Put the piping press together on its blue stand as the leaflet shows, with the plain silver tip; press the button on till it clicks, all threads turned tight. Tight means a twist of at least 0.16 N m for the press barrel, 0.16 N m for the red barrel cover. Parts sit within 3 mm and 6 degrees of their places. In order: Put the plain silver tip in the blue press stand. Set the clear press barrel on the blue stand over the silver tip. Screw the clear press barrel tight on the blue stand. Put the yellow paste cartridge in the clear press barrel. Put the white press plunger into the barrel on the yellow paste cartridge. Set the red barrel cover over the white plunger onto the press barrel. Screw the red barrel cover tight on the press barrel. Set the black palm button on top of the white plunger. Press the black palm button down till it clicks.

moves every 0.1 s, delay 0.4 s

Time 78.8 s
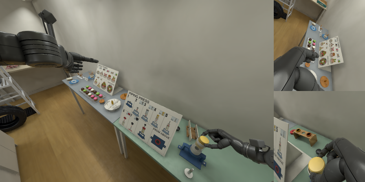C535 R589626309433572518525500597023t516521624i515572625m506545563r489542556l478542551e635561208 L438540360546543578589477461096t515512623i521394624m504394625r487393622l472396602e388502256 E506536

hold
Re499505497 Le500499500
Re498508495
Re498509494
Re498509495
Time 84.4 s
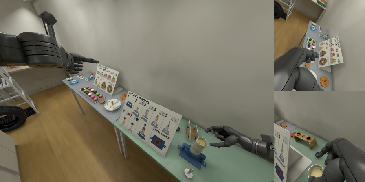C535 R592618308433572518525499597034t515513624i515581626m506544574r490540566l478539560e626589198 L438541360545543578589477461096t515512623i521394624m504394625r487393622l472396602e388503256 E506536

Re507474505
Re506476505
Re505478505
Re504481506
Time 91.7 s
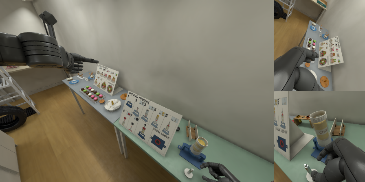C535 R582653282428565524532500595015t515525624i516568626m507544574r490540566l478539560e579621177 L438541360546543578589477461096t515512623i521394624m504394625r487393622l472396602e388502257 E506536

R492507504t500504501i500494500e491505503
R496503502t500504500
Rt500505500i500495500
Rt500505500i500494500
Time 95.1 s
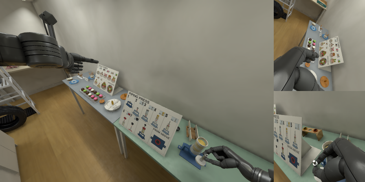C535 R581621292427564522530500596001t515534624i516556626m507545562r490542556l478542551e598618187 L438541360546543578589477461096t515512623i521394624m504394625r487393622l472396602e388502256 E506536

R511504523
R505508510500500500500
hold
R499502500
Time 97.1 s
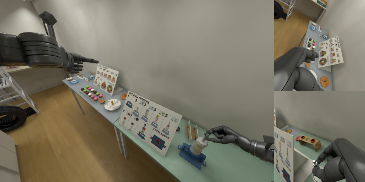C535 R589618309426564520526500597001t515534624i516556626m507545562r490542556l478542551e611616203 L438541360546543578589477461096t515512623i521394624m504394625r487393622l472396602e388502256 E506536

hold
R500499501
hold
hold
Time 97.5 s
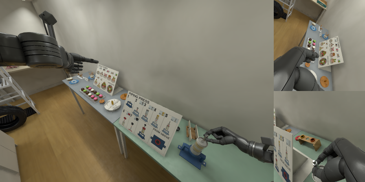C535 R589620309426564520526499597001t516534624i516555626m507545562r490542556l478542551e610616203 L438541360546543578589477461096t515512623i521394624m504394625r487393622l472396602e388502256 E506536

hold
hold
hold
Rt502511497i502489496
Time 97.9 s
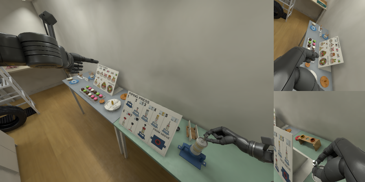C535 R589620309426564520526500597001t516534624i516556626m507545562r490542556l478542551e610616203 L438541360546543578589477461096t515512623i521394624m504394625r487393622l472396602e388502256 E506536

Rt501504499i501496499
Rt500499500i500501500
Rt500499500
Rt500498500i499502500
Rt500498500i499502500
Rt500495500i499506500m500500501r500500501l500500501
Ri499507500m500499505r500500503l500499503
R500500500m500499504r500499503l501497504
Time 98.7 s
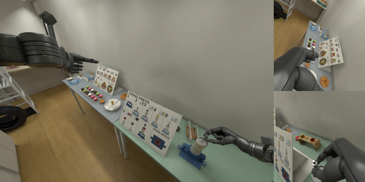C535 R589620309426564520526500597005t516532625i516557626m507545562r490542556l478542551e610616203 L438541360546543578589477461096t515512623i521394624m504394625r487393622l472396602e388502256 E506536

Rt499500500m500499507r500498507l500499504
Rl501500502
Rm499501504r500500504l501500502
R500499501t500501500m499500502r500500502l500500502
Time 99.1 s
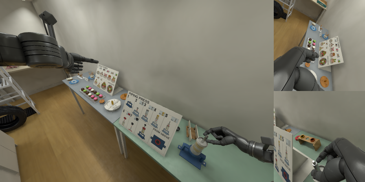C535 R589620309426564520526500597012t516527625i515564626m507544566r490542559l478540553e610616203 L438541360546543578589477461096t515512623i521394624m504394625r487393622l472396602e388502256 E506536

R502495500m500500502r500500502l500500502
R505490499m500500502l500500502
R510480495500499500500m500500502
R514472490500498500500m500500502l500500502
R512466480500496500500
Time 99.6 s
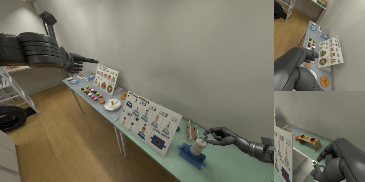C535 R589620309426564520526500597011t515528625i515565626m506544572r490541565l478540557e610616203 L438541360546543578589477461096t515512623i521394624m504394625r487393622l472396602e388502256 E506536

R507465471500493500500
R502468467500492500500l501499500
R500470468500492500500
R500477476500494500500
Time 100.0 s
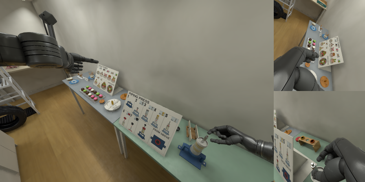C535 R594612306425564519524500597011t515528625i515565626m506543574r490540566l478540559e613613202 L438541360546543578589477461096t515512623i521394624m504394625r487393622l472396602e388502256 E506536

R499485484499496500500
R500492493
hold
R500499501500499500500
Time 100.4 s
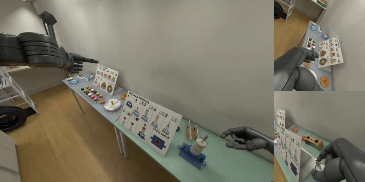C535 R595600294424564512515499599011t515528625i515565626m506544574r490540566l479539559e614610199 L438541360546543578589477461096t515512623i521394624m504394625r487393622l472396602e388502256 E506536

hold
hold
B500500503
B502502512
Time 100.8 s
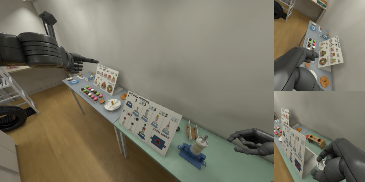C535 R595597291424564510513500599011t515528625i515565626m506544574r490540566l479539559e614609198 L438541360546543578589477461096t515512623i521394624m504394625r487393622l472396602e388502256 E506536

B505505526
B508508541
B510510553
B511512564
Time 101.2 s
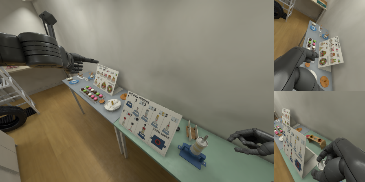C535 R595597291424564510512500599011t515528625i515565626m506544574r490540566l479539559e614609199 L438541360545543578589477461096t515512623i521394624m504394625r487393622l472396602e388502256 E506536

B512514572
B513515577
B514515577
B513514574
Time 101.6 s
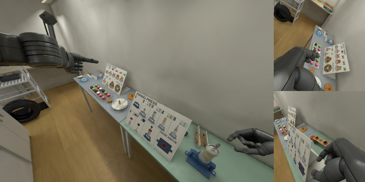C535 R595597291424564510512500599011t515528625i515565626m506544574r490540566l479539559e614609202 L438541361545543578589477461096t515512623i521394624m504394625r487393622l472396602e387502255 E506536

B512513571
B511512564
B510510554
B507508540
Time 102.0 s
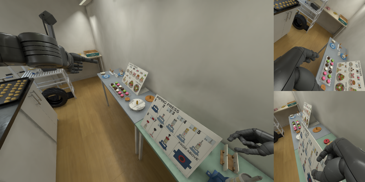C535 R595597291424564510512500599011t515528625i515565626m506544574r490540566l479539559e614609202 L438541360546543578589477461096t515512623i521394624m504394625r487393622l472396602e387502254 E506536

B505505527
B502502512
hold
hold
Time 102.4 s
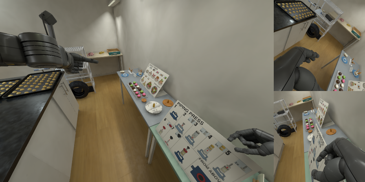C535 R595597290424564509512500599011t515528625i515565626m506544574r490540566l479539559e614609200 L438541360546543578589477461096t515512623i521394624m504394625r487393622l472396602e388502255 E506536

hold
hold
hold
E499500
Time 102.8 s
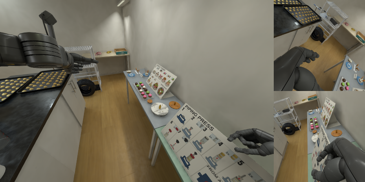C535 R595597291424564509512500599011t515528625i515565626m506544574r490540566l479539559e614609198 L438541360546543578589477461096t515512623i521394624m504394625r487393622l472396602e388502256 E506536

E488501
E464504
E433507
E400510
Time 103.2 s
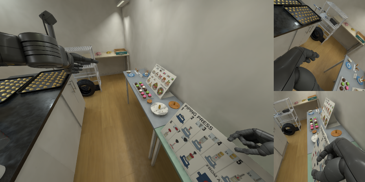C535 R595597291424564510512500599011t515528625i515565626m506544574r490540566l479539559e614609198 L438541360545543578589477461096t515512623i521394624m504394625r487393622l472396602e388502256 E506536

E372513
E351515
E340516
E339516
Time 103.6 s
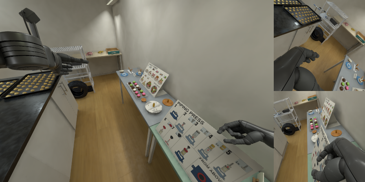C536 R583597305423564497496500600011t515528625i515565626m506544574r490540566l479539559e617609218 L417540349532543585594477476096t515512623i521394624m504394625r487393622l472396602e385502238 E497537

E348515
E366514
E392511
E426508
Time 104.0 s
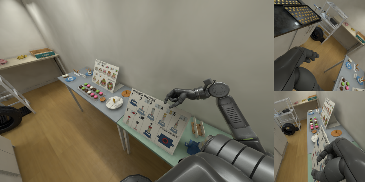C540 R523595340439564454440500580011t515528625i515565626m506544574r490540566l479539559e601608287 L362539280478543588591477534096t515512623i521394624m504394625r487393622l472396602e399501171 E462540

hold
hold
hold
hold
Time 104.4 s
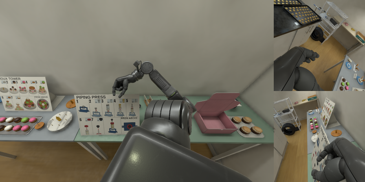C543 R460594336472564429407500536011t515528625i515565626m506544574r490540566l479539559e554606333 L355538201435543563560477577096t515512623i521394624m504394625r487393622l472396602e444499127 E430543

hold
hold
hold
Rt500499500i500502500
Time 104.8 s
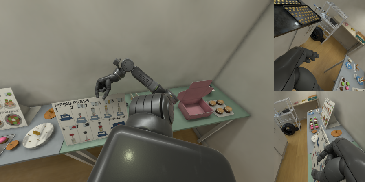C544 R450594332479564426404500527011t515528625i515565626m506544574r490540566l479539559e544606338 L358537187429543556552477582096t515512623i521394624m504394625r487393622l472396602e454499123 E425544

Rt500492501i500511501m499501507
Rt500478502i502523502m498508530
Rt500467500i505532500m498536547
Rt500468497i505528497m498557540
Ri507517496m502552519
Rm503527502
Rm502511499
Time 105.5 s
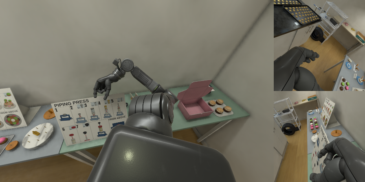C544 R450594332479564426404500527048t515508627i517589628m504553606r490540566l479539559e544606338 L358537187429543556552477582096t515512623i521394624m504394625r487393622l472396602e454499123 E425544

hold
Re504495502
Re512484505
Re519474508
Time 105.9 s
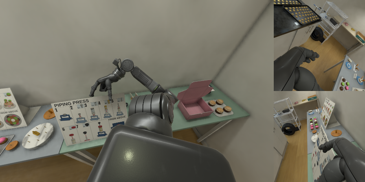C544 R450594332479564426404500527096t515488623i523602626m506603625r490540566l479539559e544606338 L358537187429543556552477582096t515512623i521394624m504394625r487393622l472396602e454499123 E425544

Re521469509
Re519468509
Re517468508
Re515468507
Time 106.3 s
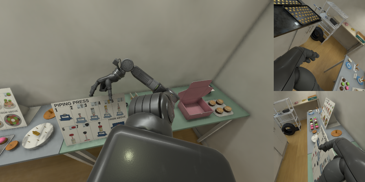C544 R450594332480564426404500527096t515488623i523602626m506606625r490540566l479539559e548601339 L358537187429543556552477582096t515512623i521394624m504394625r487393622l472396602e454499123 E425544

Re512468507
Re511470506
Re510471505
Re507471505
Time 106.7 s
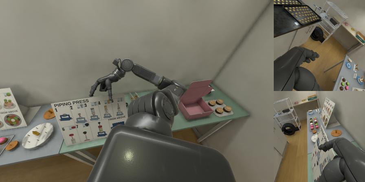C544 R450594332479564426404500527096t515488623i523602626m506606625r490540566l479539559e554589342 L358537187429543556552477582096t515512623i521394624m504394625r487393622l472396602e453499123 E425544

Re505475504
hold
hold
hold
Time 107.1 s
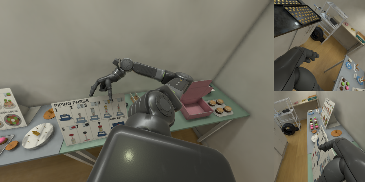C544 R450594332479564426404500527096t515488623i523602626m506606625r490540566l479539559e558577345 L358537187429543556552477582096t515512623i521394624m504394625r487393622l472396602e454499123 E425544

R497499499500499502500t500504501i500498500m500495500
R494499499499499505500t500510501i500493499m500489500e497510499
R488498498498498510500t500514501i500492499m500487500e493520499
R482497498498496515500t500512500m500489500e489528499
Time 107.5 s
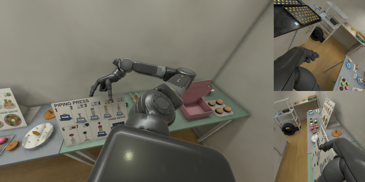C544 R450594332479564426404500527096t515488623i523602626m506606625r490540566l479539559e558574345 L358537187429543556552477582096t515512623i521394624m504394625r487393622l472396602e454499123 E425544

R477496498498495518500t500505500m500495500e483531501
R472495499499495519500t500502500i500498500e478528504
R466493501500495520500t500501500m500499500e472521509
R460491504501496520500
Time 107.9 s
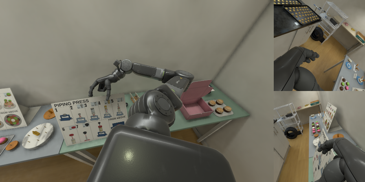C544 R446593331474560424404489524076t515501624i523592625m506593625r490540566l479539559e556580345 L358537187429543556552477582096t515512623i521394624m504394625r487393622l472396602e453499123 E425544

R453489508504497518500
R447487512506499514500
R445485516509501509500e455482526
R447486519510503505500e458471526
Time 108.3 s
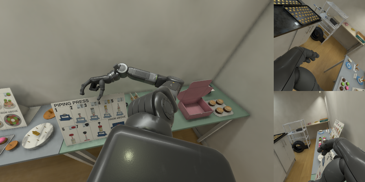C544 R434590332465552422408464517072t515504624i523590625m506590625r490540566l479539559e546589348 L358537187429543556552477582096t515512623i521394624m504394625r487393622l472396602e454499123 E425544

R455489519512504500500e463467522
R462493519513504497500e467476515
R468495519514503496500e467488509
R470500519516502494500e465497505
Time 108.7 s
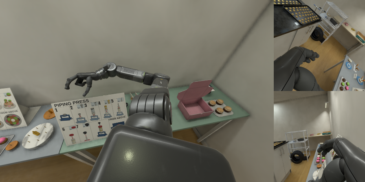C544 R414586337458554427414450512071t515504624i523590625m506590625r490540566l479539559e529584357 L358537187429543556552477582096t515512623i521394624m504394625r487393622l472396602e454499122 E425544

R471504519517502492500
R474508519518501490500
R478510518518500490500
R482512517519500489500
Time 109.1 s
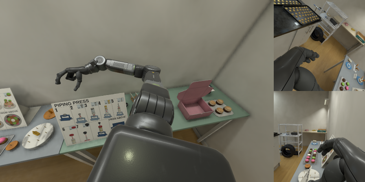C544 R401585345459568439412453506071t515504624i523590625m506590625r490540566l479539559e516579361 L358537187429543556552477582096t515512623i521394624m504394625r487393622l472396602e454499122 E425544

R485513516519500489500
R488514516518499489500
R490515515517498489500
R491516514517498488500
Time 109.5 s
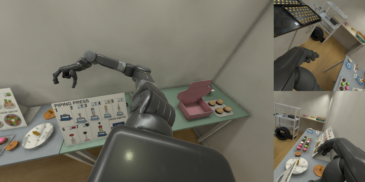C544 R392590353469585457407465496071t515504624i523590625m506590625r490540566l479539559e502579361 L358538187429543556552477582096t515512623i521394624m504394625r487393622l472396602e454499122 E425544

R491517513517499488500
R492517512517499489500
R494516511515499490500
R497512508511499492500
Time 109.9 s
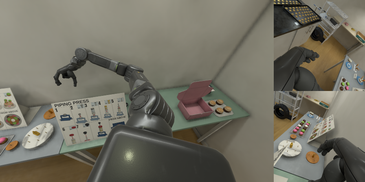C544 R389597360484596478403481488071t515504624i523590625m506590625r490540566l479539559e492577360 L358538187429543556552477582096t515512623i521394624m504394625r487393622l472396602e454499122 E425544

R499507506508499495500
hold
R500500500502500499500
hold
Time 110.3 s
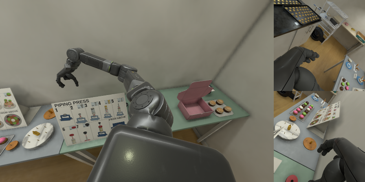C544 R387603366498600496401497485071t515504624i523590625m506590625r490540566l479539559e484576359 L358538187429543556552477582096t515512623i521394624m504394625r487393622l472396602e454499122 E425544

hold
hold
hold
R501498499
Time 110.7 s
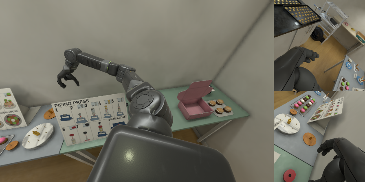C544 R386604367500600500401500484071t515504624i523590625m506590625r490540566l479539559e483576358 L358538187429543556552477582096t515512623i521394624m504394625r487393622l472396602e454499122 E425544

R502498498
hold
hold
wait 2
Re504489504
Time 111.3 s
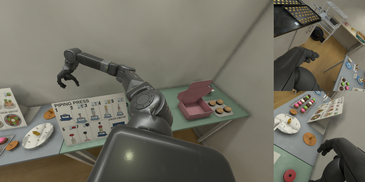C544 R387604366500600500401500484071t515504624i523590625m506590625r490540566l479539559e483576358 L358538187429543556552477582096t515512623i521394624m504394625r487393622l472396602e454499122 E425544

Re506482506
Re507477507
Re505481505
Re505481504
Re504483503
Re502480503
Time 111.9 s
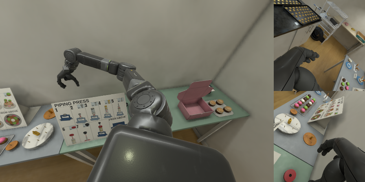C544 R387604366500600501401501484071t515504624i523590625m506590625r490540566l479539559e485570360 L358538187429543556552477582096t515512623i521394624m504394625r487393622l472396602e454499122 E425544

Re504482502
Re501481502
Re502482501
Re501483501
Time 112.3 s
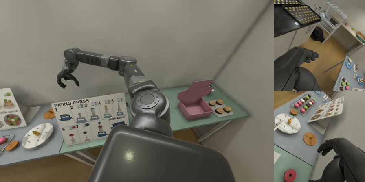C544 R387604366500600500401500484071t515504624i523590625m506590625r490540566l479539559e486563361 L358537187429543556552477582096t515512623i521394624m504394625r487393622l472396602e454499122 E425544

R501499499e501482500 Le499498500
Re500481499
Re498483499
Re499482498
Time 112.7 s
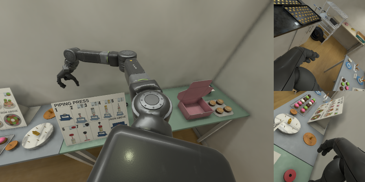C544 R387604366500600500401500484071t515504624i523590625m506590625r490540566l479539559e487556362 L358537187429543556552477582096t515512623i521394624m504394625r487393622l472396602e454499122 E425544

Re497483498
Re497481497
hold
Re499490498
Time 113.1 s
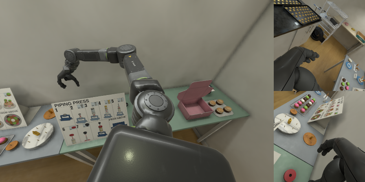C544 R387604366500600500401500484071t515504624i523590625m506590625r490540566l479539559e487550361 L358538187429543556552477582096t515512623i521394624m504394625r487393622l472396602e454499122 E425544

hold
hold
hold
hold
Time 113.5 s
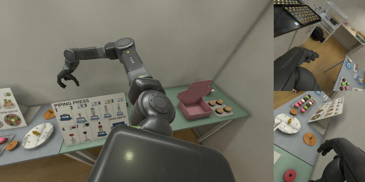C544 R387604366500600500401500484071t515504624i523590625m506590625r490540566l479539559e486544361 L358537187429543556552477582096t515512623i521394624m504394625r487393622l472396602e454499123 E425544

R500506499
R501515499
R501531499
R501545500
R500556500
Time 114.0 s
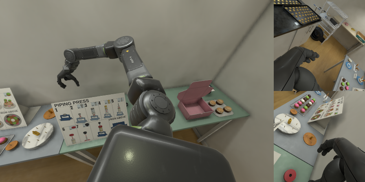C544 R387604366500600500401500484071t515504624i523590625m506590625r490540566l479539559e486544360 L358537187429543556552477582096t515512623i521394624m504394625r487393622l472396602e454499122 E425544

R500559500e488524498
R501560499499500501500e486527497
R501559500e487527495
R501557500
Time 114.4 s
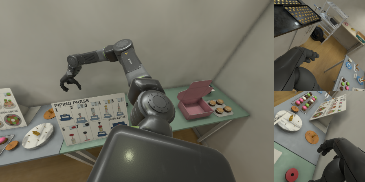C544 R387617366500600500401501484071t515504624i523590625m506590625r490540566l479539559e483550361 L358537187429543556552477582096t515512623i521394624m504394625r487393622l472396602e454499123 E425544

R500552500
R501542499
R501527499
R501512499
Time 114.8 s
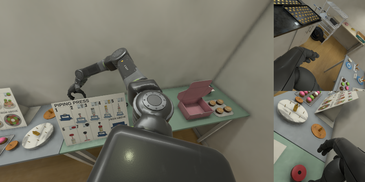C544 R387641366500600499401500484071t515504624i523590625m506590625r490540566l479539559e478561359 L358538187429543556552477582096t515512623i521394624m504394625r487393622l472396602e454499122 E425544

hold
hold
hold
hold
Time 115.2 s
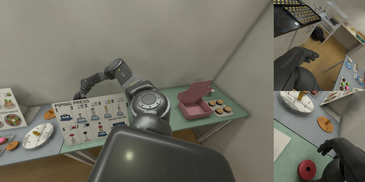C544 R387656366500600499401500484071t515504624i523590625m506590625r490540566l479539559e476570357 L358538187429543556552477582096t515512623i521394624m504394625r487393622l472396602e454499122 E425544

R500506501
R500514501
R501522500501500499500
R501525500
R501522500
